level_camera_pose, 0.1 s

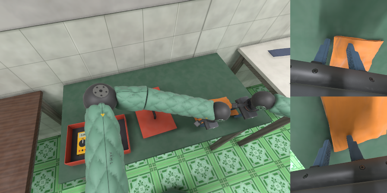R 509 781 387, -5 98 20, -24 -21 95, 36. L 299 781 333, -5 98 20, -23 -21 95, 37. Base. Camera 801, -2 84 55, 100 3 0
R627695347495598520476479595036 L575695333495598520477479595037 B500500500

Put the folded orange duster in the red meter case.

R627695347495598520476479595032 L575695333495598520477479595033
